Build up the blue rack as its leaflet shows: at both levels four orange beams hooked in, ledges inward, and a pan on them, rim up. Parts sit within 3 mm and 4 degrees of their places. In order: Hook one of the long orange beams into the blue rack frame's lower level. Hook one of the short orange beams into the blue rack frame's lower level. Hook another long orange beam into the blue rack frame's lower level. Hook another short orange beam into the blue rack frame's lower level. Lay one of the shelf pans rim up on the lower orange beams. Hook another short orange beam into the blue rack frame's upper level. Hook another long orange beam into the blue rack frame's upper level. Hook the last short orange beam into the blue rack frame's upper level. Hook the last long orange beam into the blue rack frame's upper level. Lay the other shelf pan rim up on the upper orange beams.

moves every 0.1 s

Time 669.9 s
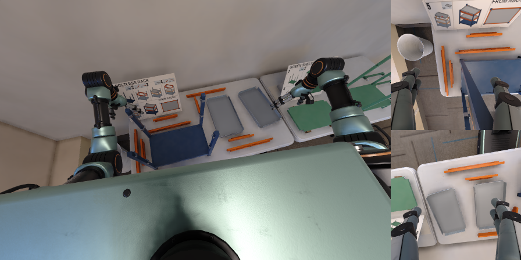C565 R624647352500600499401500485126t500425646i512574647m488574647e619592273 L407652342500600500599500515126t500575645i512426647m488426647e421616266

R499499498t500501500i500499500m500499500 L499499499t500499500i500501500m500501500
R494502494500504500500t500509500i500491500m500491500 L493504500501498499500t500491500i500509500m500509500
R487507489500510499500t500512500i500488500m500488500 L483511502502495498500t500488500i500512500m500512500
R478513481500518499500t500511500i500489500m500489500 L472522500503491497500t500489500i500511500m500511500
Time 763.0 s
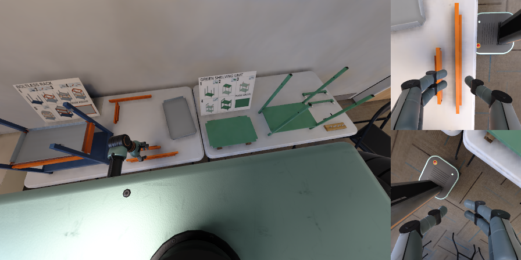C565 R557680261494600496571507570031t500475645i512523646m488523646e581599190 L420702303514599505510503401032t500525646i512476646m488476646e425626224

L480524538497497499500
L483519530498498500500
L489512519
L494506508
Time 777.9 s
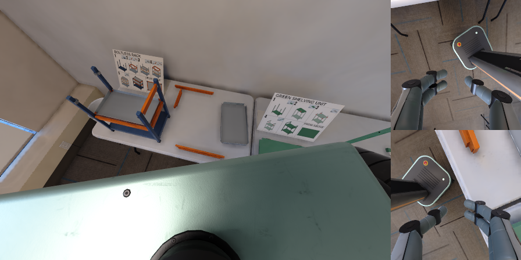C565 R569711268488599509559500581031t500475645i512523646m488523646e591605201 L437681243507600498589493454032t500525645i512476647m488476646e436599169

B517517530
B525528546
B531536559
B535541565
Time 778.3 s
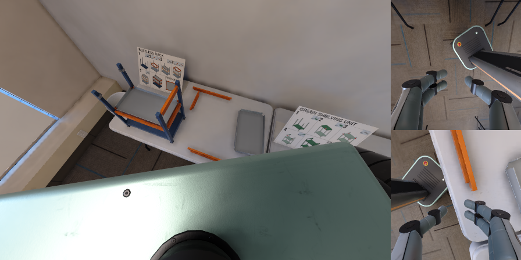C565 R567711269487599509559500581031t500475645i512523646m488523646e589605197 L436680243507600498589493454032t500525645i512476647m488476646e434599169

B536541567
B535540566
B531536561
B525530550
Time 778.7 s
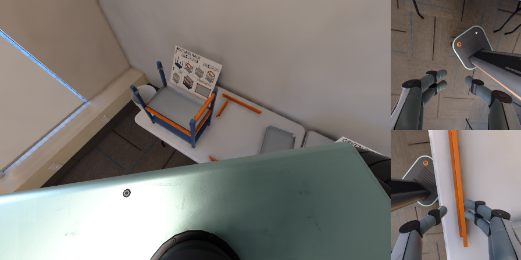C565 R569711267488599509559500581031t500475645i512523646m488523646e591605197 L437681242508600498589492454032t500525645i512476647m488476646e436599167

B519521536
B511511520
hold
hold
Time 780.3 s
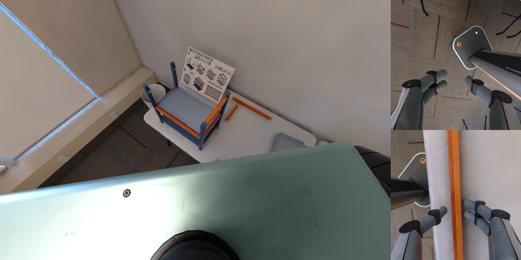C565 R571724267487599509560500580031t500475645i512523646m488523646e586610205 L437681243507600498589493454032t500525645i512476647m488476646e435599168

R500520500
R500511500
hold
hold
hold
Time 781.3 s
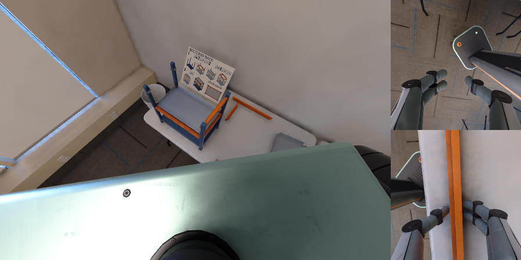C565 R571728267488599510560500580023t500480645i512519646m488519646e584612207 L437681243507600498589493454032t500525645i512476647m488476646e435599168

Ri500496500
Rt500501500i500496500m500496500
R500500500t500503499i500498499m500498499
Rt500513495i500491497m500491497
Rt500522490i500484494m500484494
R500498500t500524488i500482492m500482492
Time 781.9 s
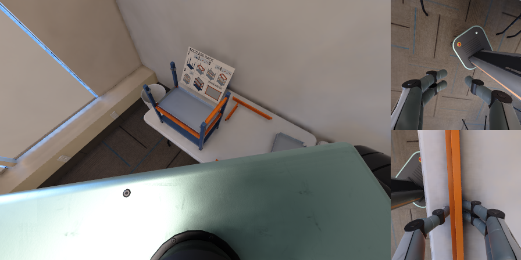C565 R571728267488599509560500580016t500483645i512516646m488516646e584612207 L437681243507600498589493454032t500525645i512476647m488476646e435599168

R500496500i500481492
R500492501m500482493
R499488501
R499482501
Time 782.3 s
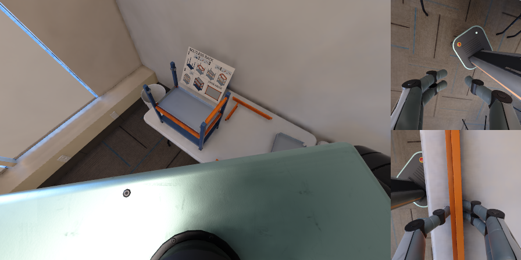C565 R571725267488599509560500580015t500484644i512516646m488516646e585611206 L437680243507600498589493454032t500525645i512476647m488476646e435599168

R501478502500501500500
R504479511500502500500
R508481522500503500500
R512479537500505500500
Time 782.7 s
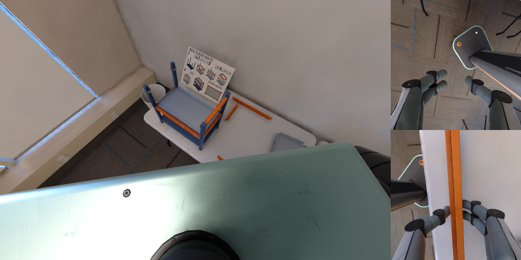C565 R573716272488599510562500578015t500484644i512516646m488516646e591608206 L437681243507600498589493454032t500525645i512476647m488476646e435599168

R516477547500507500500
R516475554500507500500
R516474556501507500500
R514475555501507500500
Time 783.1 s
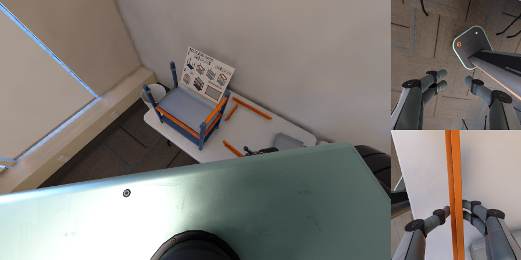C565 R580706293489599511570499572015t500484644i512516646m488516646e600610219 L437680242507600498589493454032t500525645i512476647m488476646e435599168

R513474555500506499500
R511474556500505499500
R509474556500504499500
R506473555500504499500
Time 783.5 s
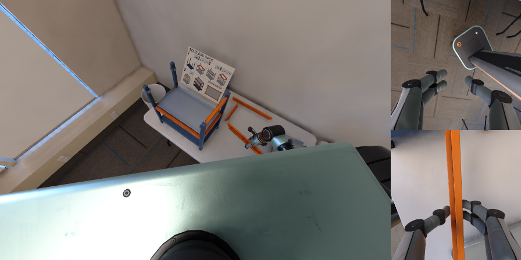C565 R585695318491599512575499566015t500484644i512516646m488516646e604612237 L437680242507600498589493454032t500525645i512476647m488476646e435599168

R503472556
R498472555501501500500
R493471554501500500500
R488470553501498499500
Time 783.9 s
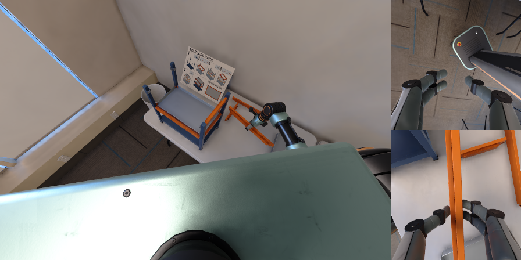C565 R585683342491599513577499564015t500484644i512516646m488516646e599616256 L437680242507600498589493454032t500525645i512476647m488476646e435599168

R483470551501497499500
R478470548501496499500
R474468548501495499500
R470469544501495499500t500522490m500481492
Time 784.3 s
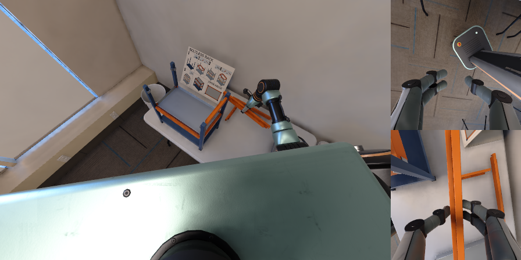C565 R576671364491599513573497568015t500484644i512516646m488516646e586617277 L437680242507600498589493454032t500525645i512476647m488476646e435599167

R466467542501495499500
R463468537500495500500
R460468534501495500500
R457467531501496499500
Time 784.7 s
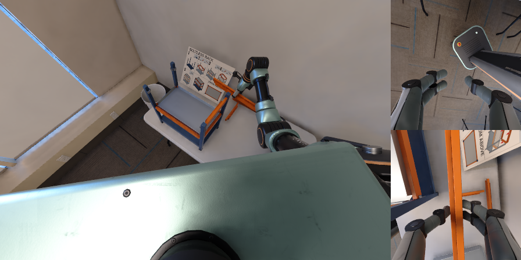C565 R560657382491599513567497574015t500484644i512516646m488516646e570610295 L437681242507600498589493454032t500525645i512476647m488476646e435599167

R455466528501497499500
R453466524501498500500
R451468519501499500500
R449468515501499500500
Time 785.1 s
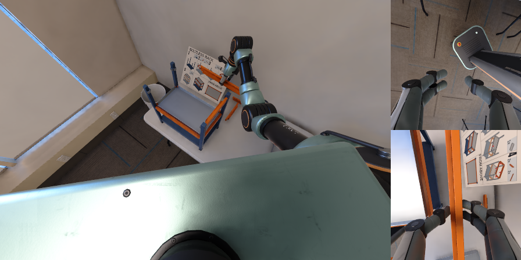C565 R540644393491599513565496576015t500484644i512516646m488516646e554600307 L437681242507600498589493454032t500525645i512476647m488476646e435599167

R448469512
R450472508
R453475505501500500500
R464480502
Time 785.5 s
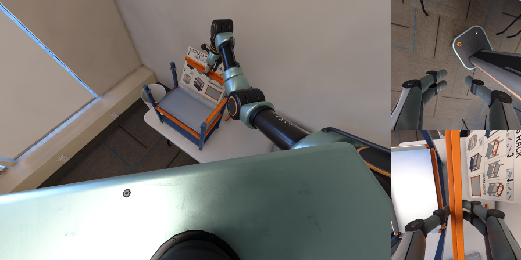C565 R518632397491599513564495577015t500484644i512516646m488516646e540589313 L437681242507600498589493454032t500525645i512476647m488476646e436599167

R475485500
R489493499
hold
hold
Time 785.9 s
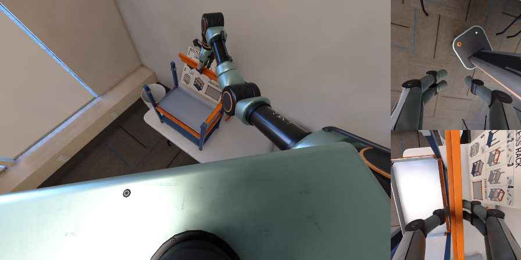C565 R511629398491599514564495577015t500484644i512516646m488516646e536586314 L437681242507600498589492454032t500525645i512476647m488476646e436599167

hold
R501498499500499500500
R499499495500500500500
R496501490
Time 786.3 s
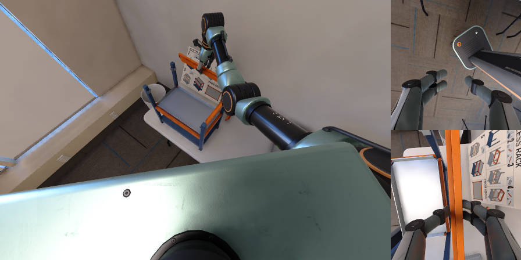C565 R511629397491599514564495577015t500484644i512516646m488516646e536586313 L437681242507600498589493454032t500525645i512476647m488476646e435599167

R493504486499501500500
R492505486
R493505487
R495505488
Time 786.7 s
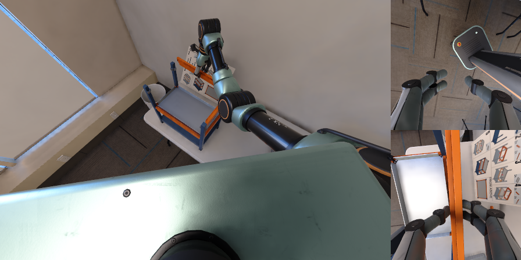C565 R508632392491599513565496576015t500484644i512516646m488516646e534591310 L437681242507600498589493454032t500525645i512476647m488476646e435599167

R497503489
R499502489
R499501491500499500500
R498501493500497500500
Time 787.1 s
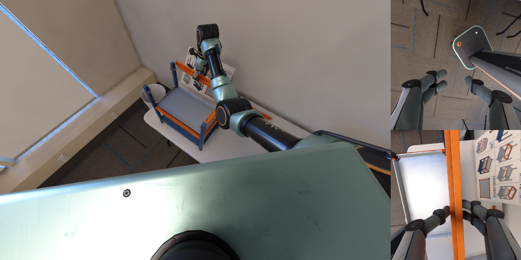C565 R506633388491599513564496577015t500484644i512516646m488516646e532595306 L437681242507600498589492454032t500525645i512476647m488476646e436599167

R498501494500496500500
R497501494500496500500
R497502496500497500500
R498504498
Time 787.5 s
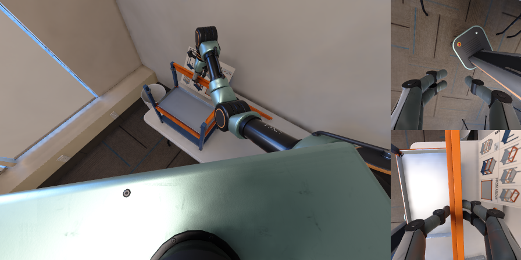C565 R505635387491599512560496580015t500484644i512516646m488516646e531596305 L437681242507600498589493454032t500525645i512476647m488476646e435599167

R500507499
R501508499
R501509499
R500509499
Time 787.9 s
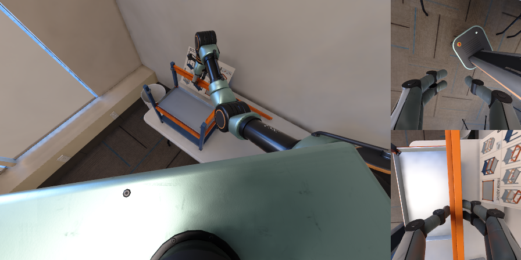C565 R505639387491599512560496580015t500484644i512516646m488516646e531597304 L437681242507600498589492454032t500525645i512476647m488476646e435599167

R501506498
hold
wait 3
R500499499t500511495i500490496m500490496
Rt500500501i500499500m500499500
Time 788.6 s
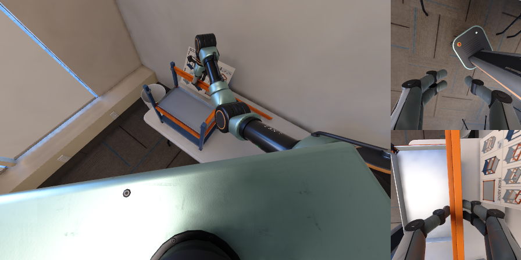C565 R505641387491599512560496580016t500483645i512516646m488516646e532597304 L437681242507600498589493454032t500525645i512476647m488476646e435599167

R500498499t500499500i500501500m500501500
R500496499t500498500i500503500m500503500
R500493499t500497500i500503500m500503500
R500489499t500495500i500505500m500505500
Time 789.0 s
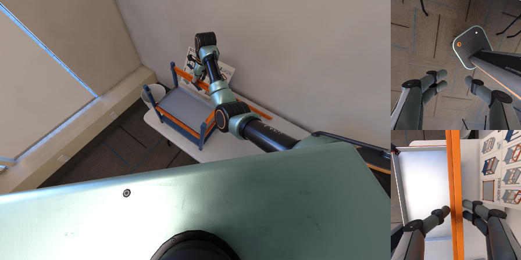C565 R504639387491599512560496580022t500480645i512520646m488519646e531597304 L437681242507600498589492454032t500525645i512476647m488476646e436599167

R501483498t500495500m500505500
R503477499500501500500t500496500
R509475503500507501500i500502500
R518478507500515501500
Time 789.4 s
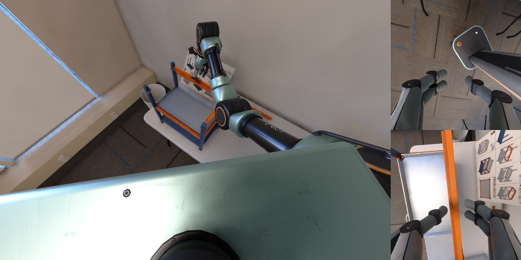C565 R507630388491599513565496576031t500476645i512523647m488524646e532595306 L437681242507600498589492454032t500525645i512476647m488476646e436599167

R533484511499521501500t500499500
R547491512499523501500
R552504508499523501500
R554517502499523501500
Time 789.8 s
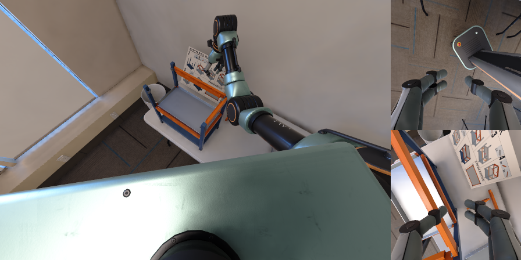C565 R526629392494599514587498549032t500475645i512524647m488524646e542595309 L437681242507600498589492454032t500525645i512476647m488476646e435599167

R550528495500521501500
R546534490500519501500
R542540485500518500500
R538541483500517500500
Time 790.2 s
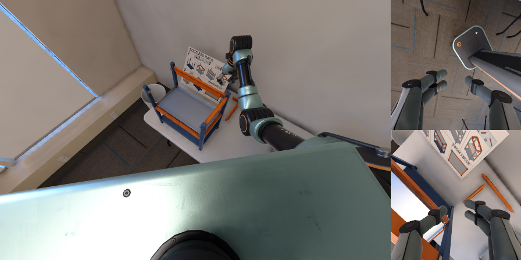C565 R546645388498599515598499522032t500475645i512524647m488524646e555604303 L437680242507600498589493454032t500525645i512476647m488476646e435599167

R536544481500517501500
R535545479500516501500
R533545477500516500500
R531544476500516500500
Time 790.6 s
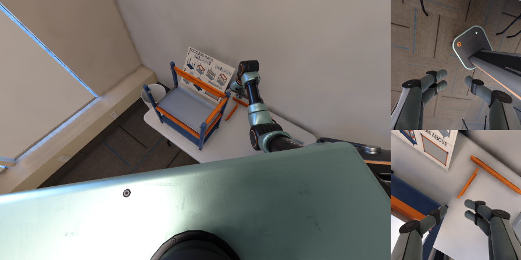C565 R561665379501599515600500496032t500475645i512524647m488524646e565613292 L437680242507600498589493454032t500525645i512476647m488476646e435599167

R529544474500516500500
R528545471500517500500
R526544469500517500500
R524543468500517500500
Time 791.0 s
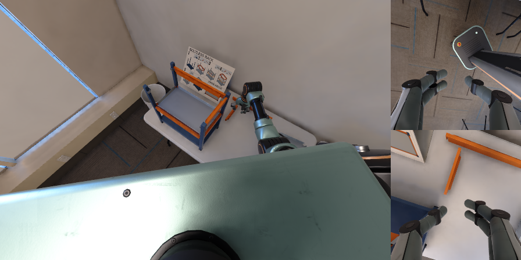C565 R573685366504599514596500471032t500475645i512524647m488524646e573619281 L437681242507600498589493454032t500525645i512476647m488476646e435599168

R522543466501517500500
R521544464501517500500
R516540465501515500500
R513536467500513499500
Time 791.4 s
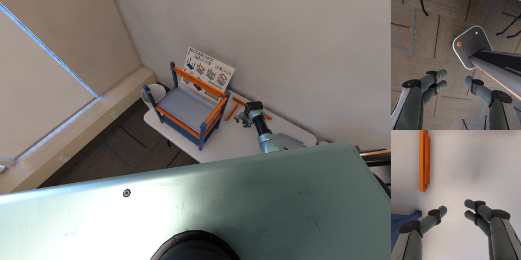C565 R581704351507599513586500449032t500475645i512524647m488524646e578622269 L437680242507600498589493454032t500525645i512476647m488476646e435599168

R509526476500510499500
R506519482500507500500
R503508491501503500500
R501502497
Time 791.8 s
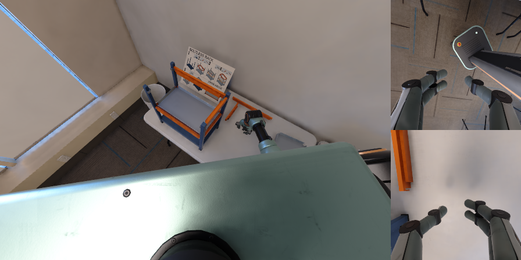C565 R584711345509599513581500441032t500475645i512524647m488524646e579623264 L437681242507600498589493454032t500525645i512476647m488476646e435599168

R500499500
hold
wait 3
R499498499
hold
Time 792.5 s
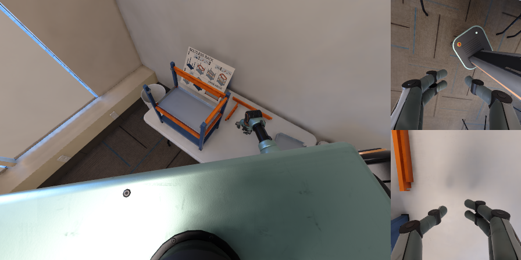C565 R584710345509599513581500442032t500475645i512524647m488524646e579623264 L437681242507600498589493454032t500525645i512476647m488476646e435599168

hold
hold
B504500500
B514500499
R500500501 B528500499
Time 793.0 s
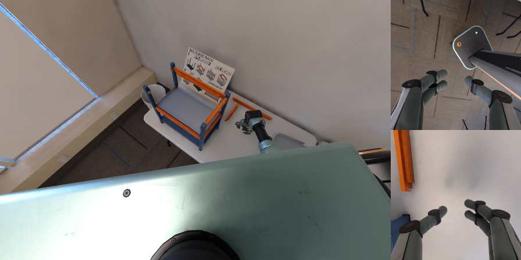C565 R583710346509599513581500442032t500475645i512524647m488524646e578624266 L437681243507600498589493454032t500525645i512476647m488476646e435599170

B542501498
B552501498
B558501497
B558501497
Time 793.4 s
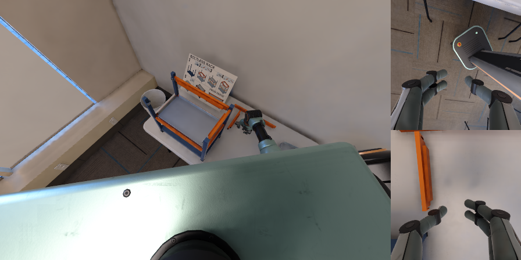C565 R584710346509599513581500442032t500475645i512524647m488524646e579623264 L437681243507600498589493454032t500525645i512476647m488476646e435599168

B557501498
B550500498
B539500498
B528500499
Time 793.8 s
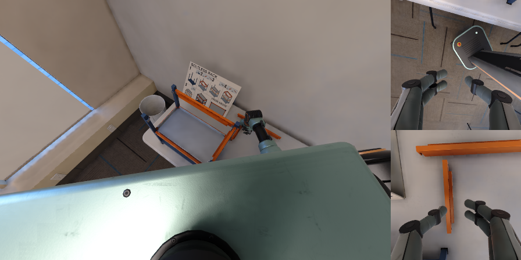C565 R584711344509599513581500442032t500475645i512524647m488524646e579623262 L437680241507600498589492454032t500525645i512476647m488476646e435599166

B513501500
hold
hold
hold
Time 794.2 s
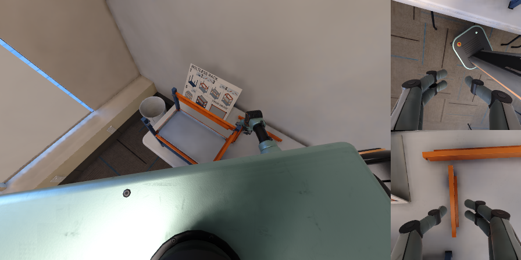C565 R584710345509599513581500442032t500475645i512524647m488524646e579623263 L437680242507600498589493454032t500525645i512476647m488476646e435598167

hold
hold
hold
hold
